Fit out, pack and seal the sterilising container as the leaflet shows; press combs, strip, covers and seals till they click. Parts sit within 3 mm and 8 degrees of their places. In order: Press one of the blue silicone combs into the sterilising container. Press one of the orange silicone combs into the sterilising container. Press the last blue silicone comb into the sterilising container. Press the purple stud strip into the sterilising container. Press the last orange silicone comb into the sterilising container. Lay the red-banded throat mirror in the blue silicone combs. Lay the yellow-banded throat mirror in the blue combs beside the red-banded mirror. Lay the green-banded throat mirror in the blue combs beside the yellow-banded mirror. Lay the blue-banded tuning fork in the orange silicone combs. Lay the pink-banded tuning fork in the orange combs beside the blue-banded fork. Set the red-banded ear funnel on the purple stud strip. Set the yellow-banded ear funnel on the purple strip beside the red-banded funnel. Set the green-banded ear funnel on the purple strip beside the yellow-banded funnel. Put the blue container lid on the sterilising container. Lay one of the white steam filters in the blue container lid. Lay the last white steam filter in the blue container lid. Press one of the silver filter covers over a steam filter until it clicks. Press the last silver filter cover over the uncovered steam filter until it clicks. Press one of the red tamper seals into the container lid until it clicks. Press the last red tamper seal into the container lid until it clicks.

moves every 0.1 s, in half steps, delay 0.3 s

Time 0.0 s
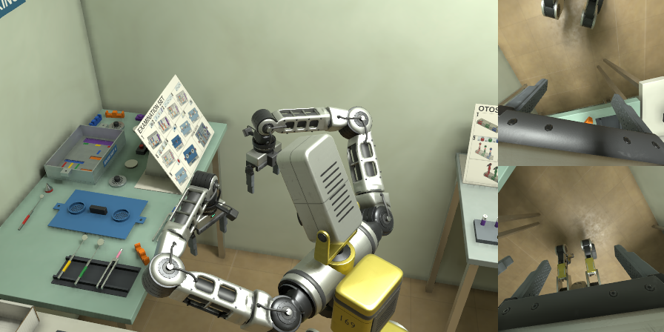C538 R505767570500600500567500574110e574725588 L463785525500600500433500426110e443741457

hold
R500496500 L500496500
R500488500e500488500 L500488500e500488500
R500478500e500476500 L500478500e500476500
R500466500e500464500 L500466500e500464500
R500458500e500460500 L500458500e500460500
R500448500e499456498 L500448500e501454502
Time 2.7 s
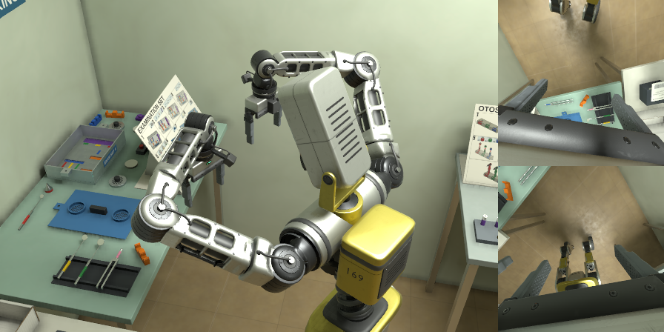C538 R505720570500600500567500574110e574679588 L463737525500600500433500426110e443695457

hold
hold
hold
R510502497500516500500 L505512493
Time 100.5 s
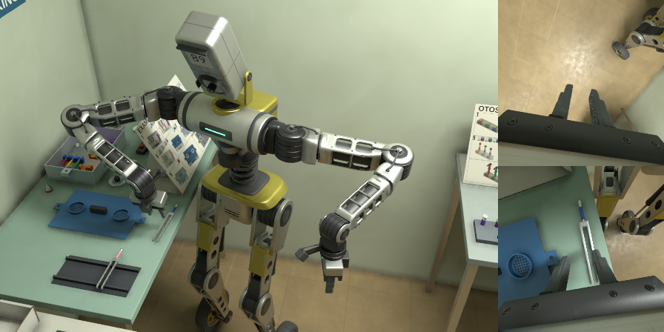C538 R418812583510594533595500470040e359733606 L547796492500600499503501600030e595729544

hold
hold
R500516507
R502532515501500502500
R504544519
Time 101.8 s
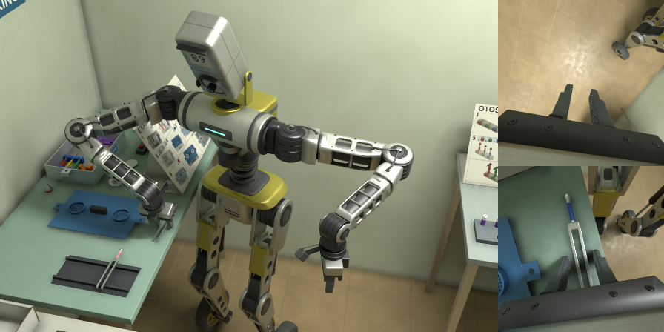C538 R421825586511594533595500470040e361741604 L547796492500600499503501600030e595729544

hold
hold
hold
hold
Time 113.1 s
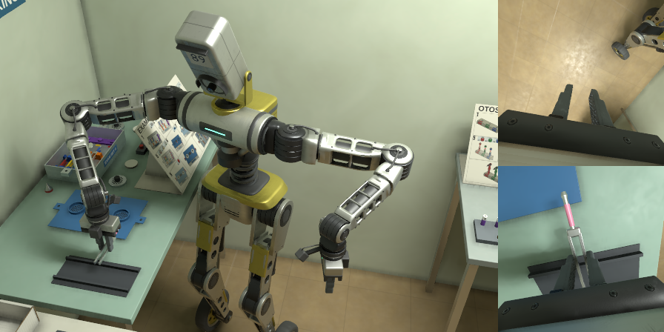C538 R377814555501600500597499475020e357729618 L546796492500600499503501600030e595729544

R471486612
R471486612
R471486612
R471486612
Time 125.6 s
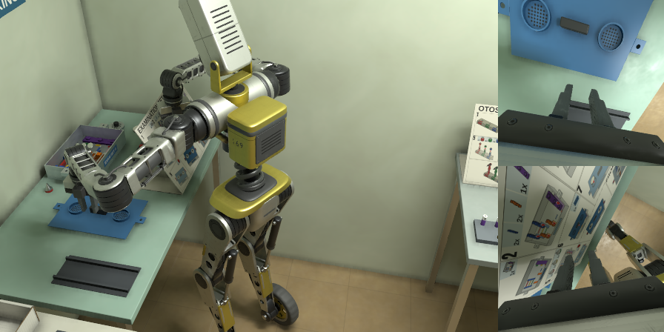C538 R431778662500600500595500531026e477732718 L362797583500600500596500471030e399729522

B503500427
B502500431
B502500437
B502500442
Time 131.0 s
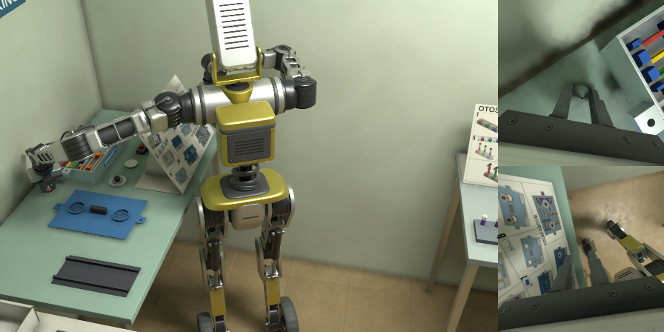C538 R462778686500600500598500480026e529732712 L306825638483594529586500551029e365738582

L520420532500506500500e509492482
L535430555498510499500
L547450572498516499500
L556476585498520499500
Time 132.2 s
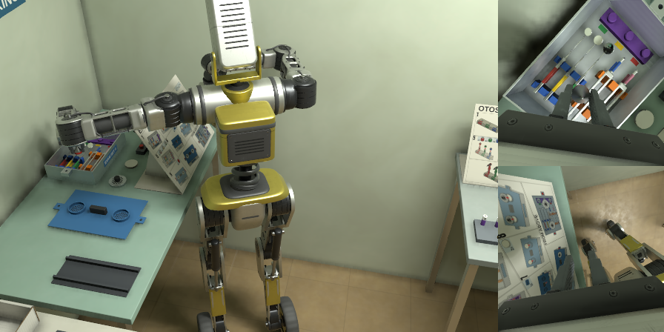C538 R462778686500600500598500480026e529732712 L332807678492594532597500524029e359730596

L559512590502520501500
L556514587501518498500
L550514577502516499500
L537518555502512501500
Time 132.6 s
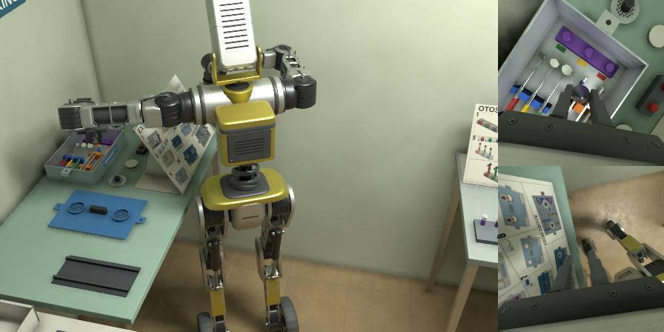C538 R462778686500600500598500480026e529732712 L345810697496594533600501510029e356728614

L521522530
L507516512500502500500
hold
hold
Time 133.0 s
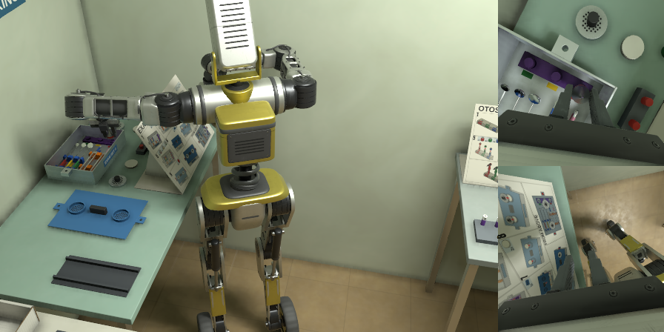C538 R462778686500600500598500480026e529732712 L353814709499594534600500502029e357728627

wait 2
L498512499
L499524498500498500500
L501528498
L500520500
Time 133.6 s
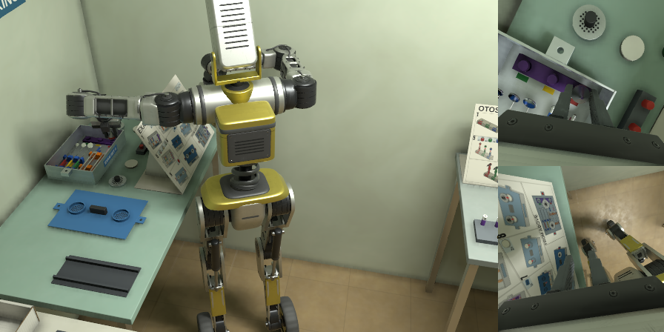C538 R462778686500600500598500480026e529732712 L353815710500594534600500501029e357729628

L500510500
hold
hold
L500500500500500500510
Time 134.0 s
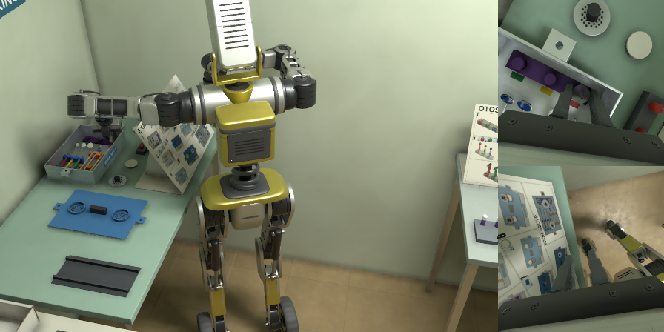C538 R462778686500600500598500480026e529732712 L353820709499594534600500502029e358730629

L500500500500500500508
L500496500
L500476500
L501452502
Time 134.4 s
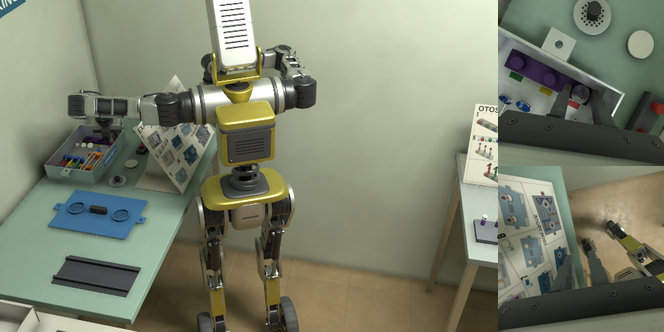C538 R462778686500600500598500480026e529732712 L353820709499594534600500502039e358730629

L511426507500504500500
L522410512500508500500
L544414528501518498500e502476501
L564432540501526496509e505476522
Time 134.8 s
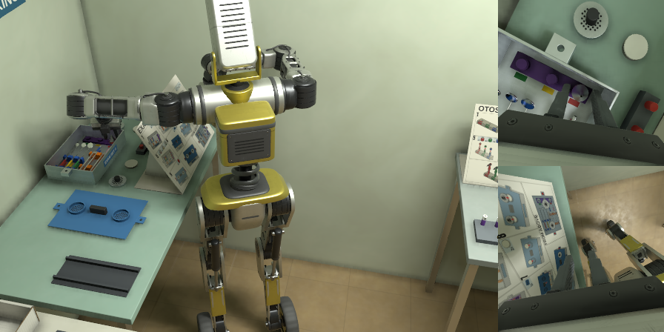C538 R462778686500600500598500480026e529732712 L353813710499594534600500502037e357728626

L583460553503532497500e509482546
L592486557503534497500
L596508560505536495500
L594522560505536495500
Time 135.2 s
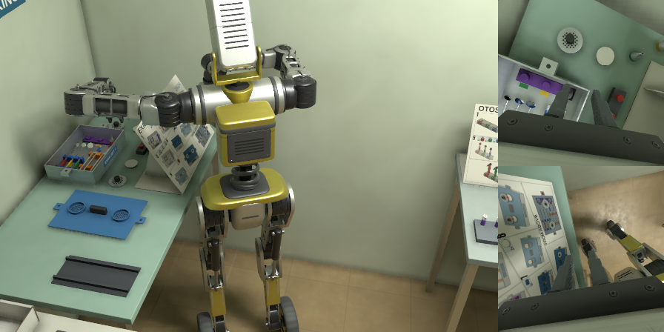C538 R462778686500600500598500480026e529732712 L364797716506594535599499487037e358723630

L594530558507536496500
L592532557509534496500
L592532557511534497500
L591532557511534497500
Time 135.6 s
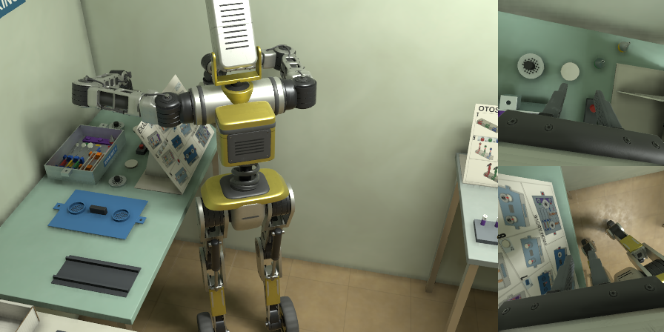C538 R462778686500600500598500480026e529732712 L384799729518592535592497462046e362725645

L585534553511532497500e542530563
L576536549511528497500e542534554
L553536535507520496500e534530538
L530532518505510497500e521526522
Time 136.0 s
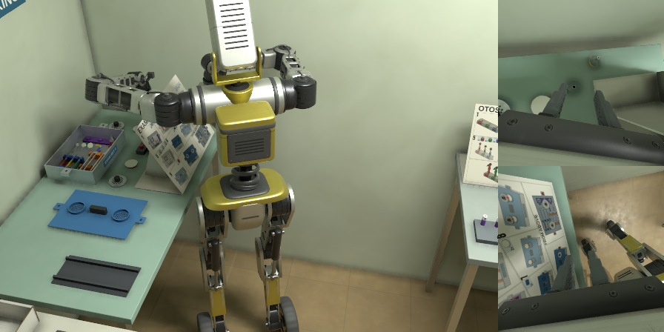C538 R462778686500600500598500480026e529732712 L404806741529589535580498440046e370731658

L511520507
hold
hold
hold
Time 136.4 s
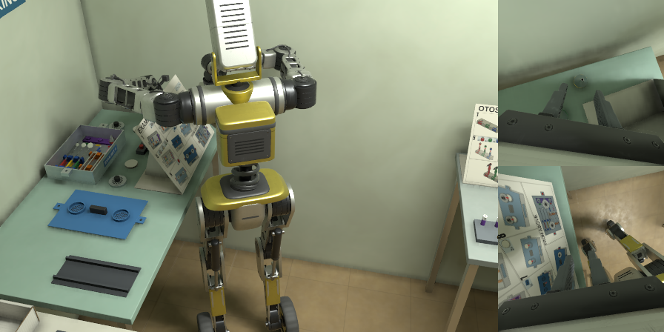C538 R462778686500600500598500480026e529732712 L414813747535587536572500430046e375737664

L505514505
L511528513
L516540519
L516542519
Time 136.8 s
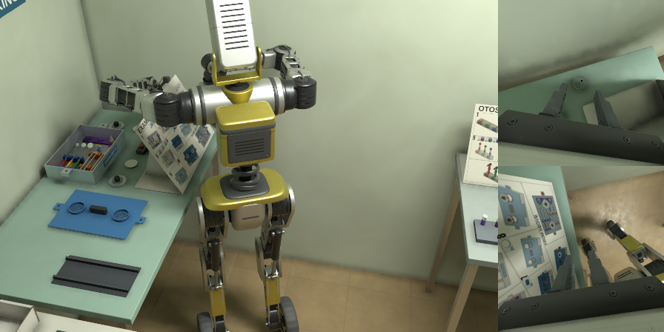C538 R462778686500600500598500480026e529732712 L414814747535586536572500430046e376737665

L513536514
L510524511
L505512505
hold
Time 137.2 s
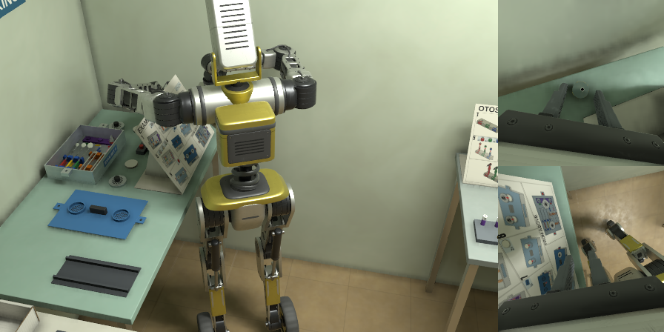C538 R462778686500600500598500480026e529732712 L417822751535587536572500430046e381743669

L500500500499502502500
L500500500499502502480
L500500500500500500500
hold
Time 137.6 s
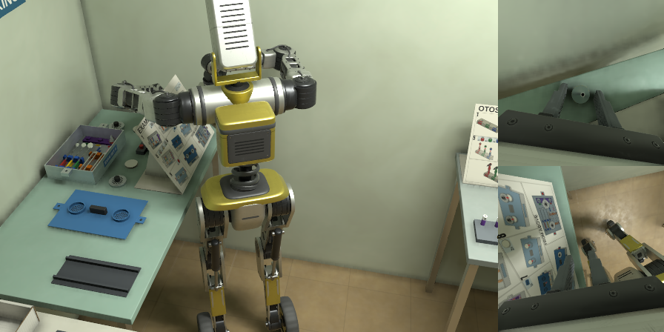C538 R462778686500600500598500480026e529732712 L418824752535587536571500430046e383744669

hold
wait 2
L495480497
L486458492500496500500
L456448480498486501500
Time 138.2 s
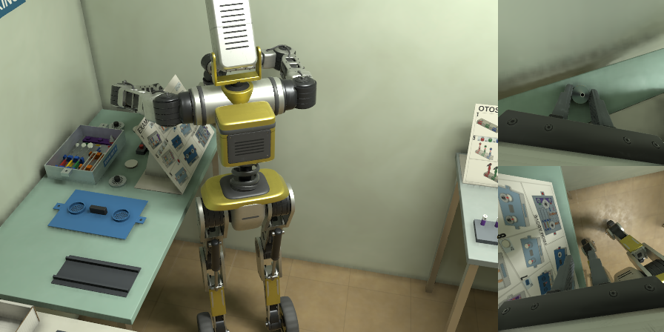C538 R462778686500600500598500480026e529732712 L418824752535587536571500430029e383744669

L427454464496478501500
L408462455498474501500
L403468452498472501500
L403470452498472501500e455466436
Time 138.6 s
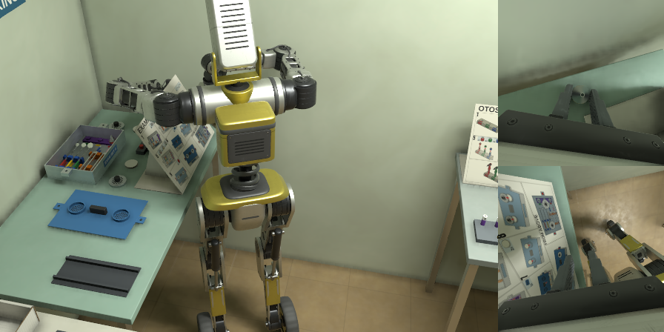C538 R462778686500600500598500480026e529732712 L411816749532587537576500435029e375737663

L401470451498472501500e461468436
L401470451498472501500
L402472449498472501500
L402472449500470500500
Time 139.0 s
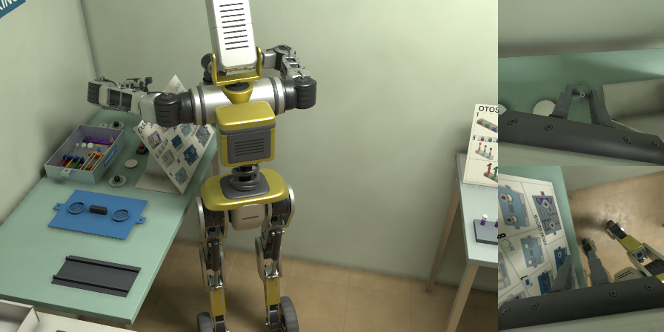C538 R462778686500600500598500480026e529732712 L391809739523588542588500452029e365730650

L401470451502470501500
L401472451502472501500
L401478451502472501500
L401494451502470499500
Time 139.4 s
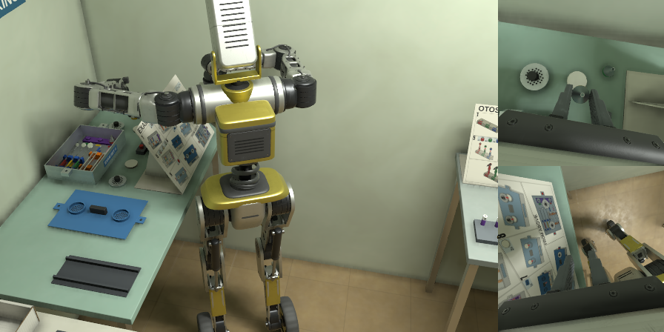C538 R462778686500600500598500480026e529732712 L370803728513588545596500472029e359727634

L404514454504472499500
L425546464504478501500
L449568474502486501500
L474568487
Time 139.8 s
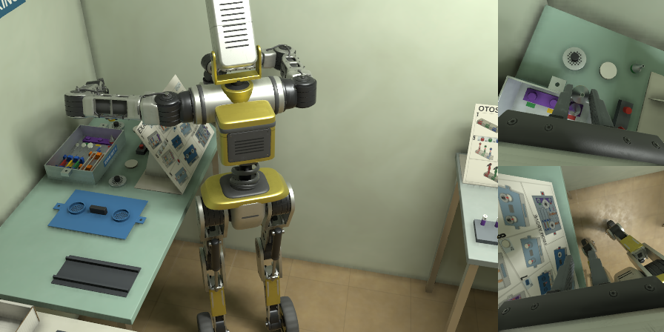C538 R462778686500600500598500480026e529732712 L349799718504587549600500493029e356727623

L491550496500498500500
L500526500
hold
hold
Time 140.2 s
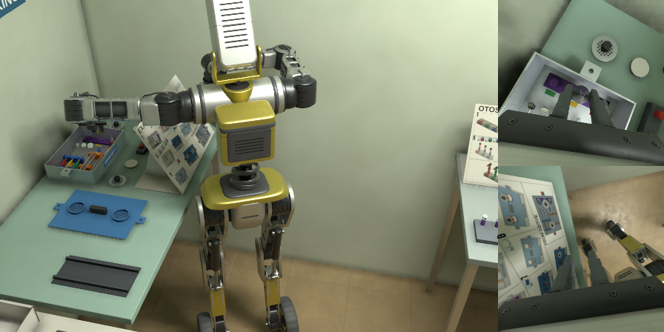C538 R462778686500600500598500480026e529732712 L340812713499587550600500501029e357731624

hold
L502512501
L502526501502498501500
L500528500e501504511
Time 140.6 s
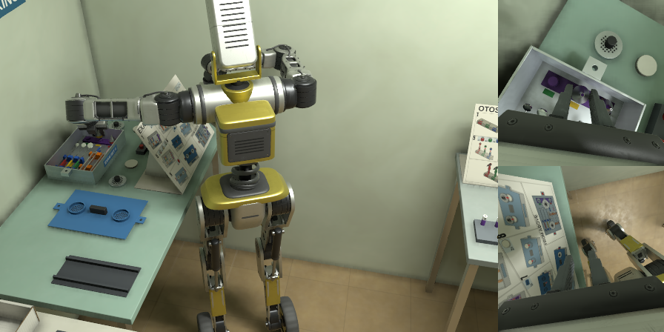C538 R462778686500600500598500480026e529732712 L340814713499587550600500502029e357731625

L498520499e501502511
L500508500e500502506
hold
hold
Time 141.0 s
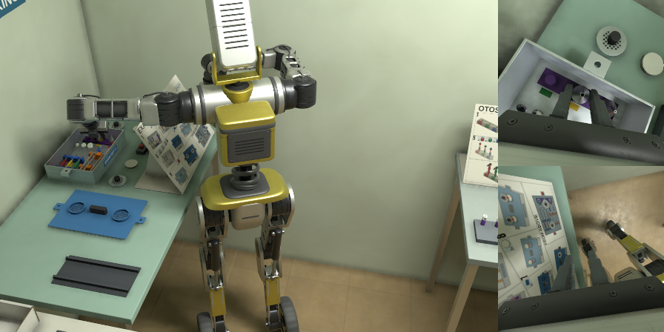C538 R462778686500600500598500480026e529732712 L340819713498586551600500502029e357732627

hold
L500500500500500500510
L500500500500500500508
hold
hold
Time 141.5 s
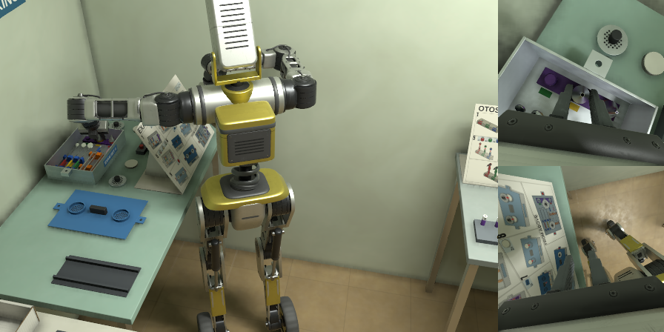C538 R462778686500600500598500480026e529732712 L340819713498586550600500502030e357732627

L500496500
L500478500
L502452501
L511424505498504499500
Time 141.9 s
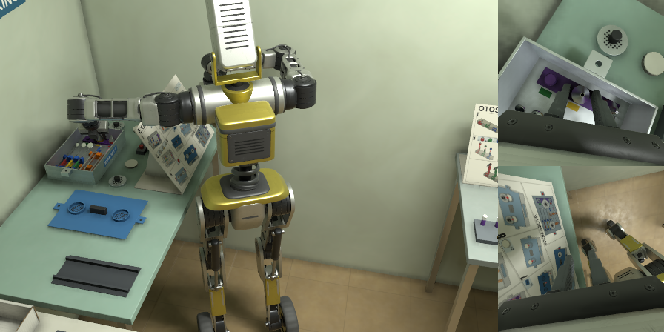C538 R462778686500600500598500480026e529732712 L340819713498586550600500502037e357732627

L526410511496508501500
L552418524493514502500
L574438534493520502509
L590472542491524502500
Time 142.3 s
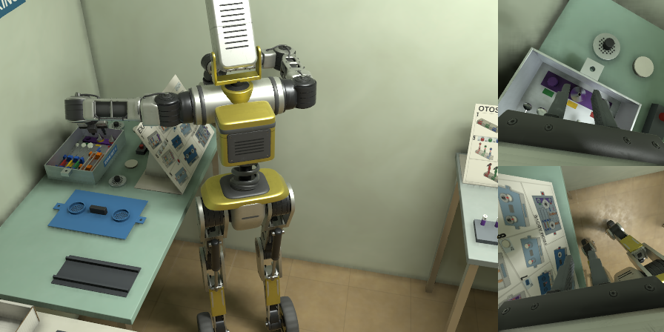C538 R462778686500600500598500480026e529732712 L341807714500587550600500501037e356728622

L598500544489526503500e512486563
L602524545489528503500e516488572
L600534545491528502500
L598542542492526500500
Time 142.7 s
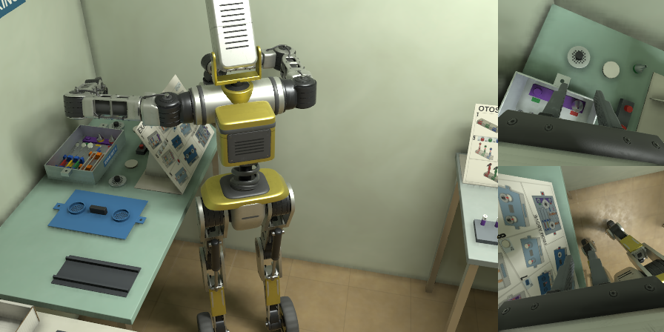C538 R462778686500600500598500480026e529732712 L358797721505590544599502486046e358725630

L597542542492526500500
L593540541492526500500
L585538539494524500500
L565532529496518499500
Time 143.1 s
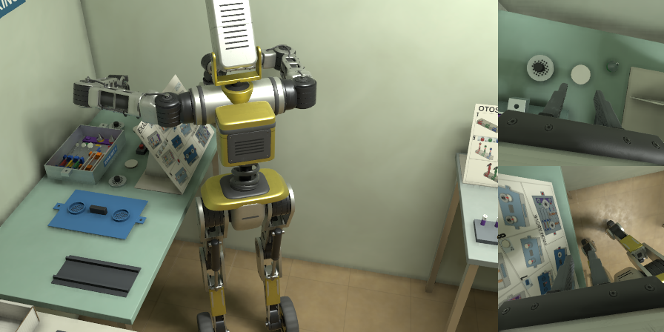C538 R462778686500600500598500480026e529732712 L379805730511592536594502466046e363726646

L542524519498512499500
L520512509
hold
hold
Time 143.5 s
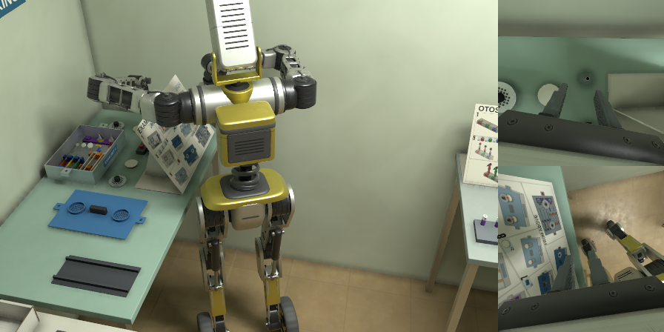C538 R462778686500600500598500480026e529732712 L395812737517594530588500452046e370730658

hold
hold
L501514502
L504530507
L508544510
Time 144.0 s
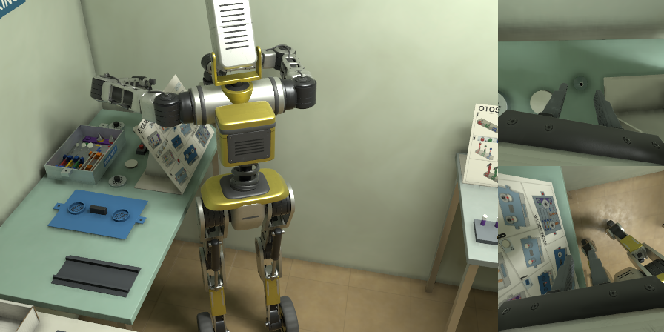C538 R462778686500600500598500480026e529732712 L396813738517594530587500451046e370731658

L507546512
L505538512
L504526509
L503512505
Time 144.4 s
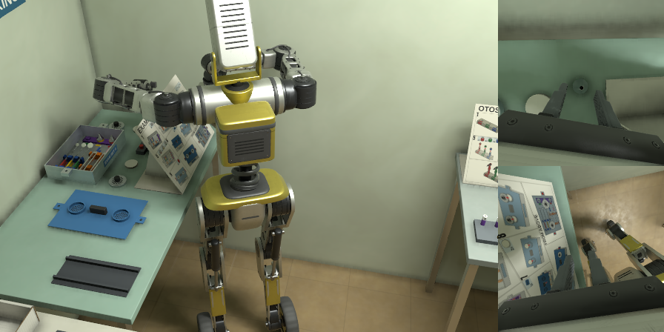C538 R462778686500600500598500480026e529732712 L397820740517594530587500451046e373735662

hold
L500500500
L500500500500500500480
hold
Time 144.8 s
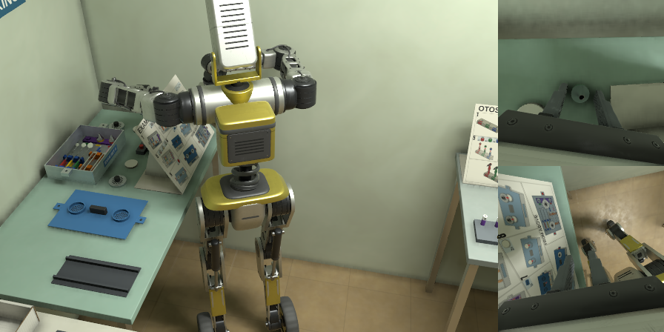C538 R462778686500600500598500480026e529732712 L398824741517594530587500451046e375738663

hold
hold
hold
hold
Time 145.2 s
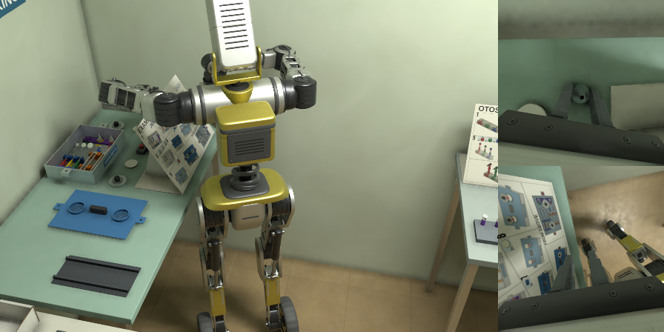C538 R462778686500600500598500480026e529732712 L398824741517594530587500451029e375738663

L491484496500498500500e494482498
L475468491499492502500e485474488
L445460481499482502500e471470468
L421464471498474499500e466474458
L403466466496470499500
L401466466496470501500
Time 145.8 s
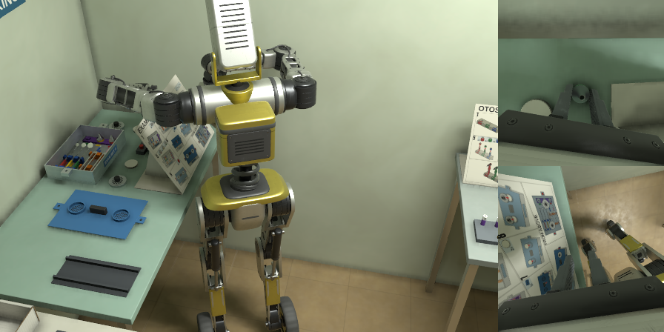C538 R462778686500600500598500480026e529732712 L395820740515594530589500454029e372733660

L399466465498468501500
L400466463499468502500
L398466465499468502500
L399466465500468500500
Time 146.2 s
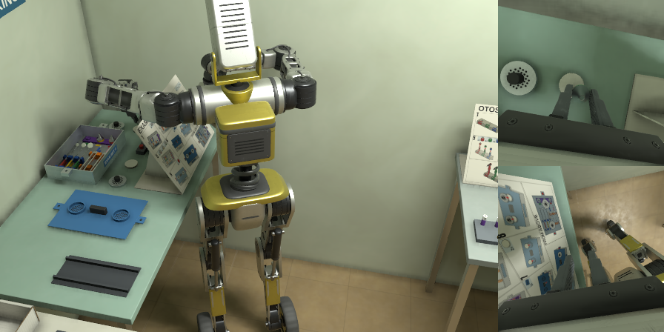C538 R462778686500600500598500480026e529732712 L374813733508595531597500475029e365729650

L399466465502468501500
L400470463502468501500
L398482465502468501500
L399498465502468501500e493502486
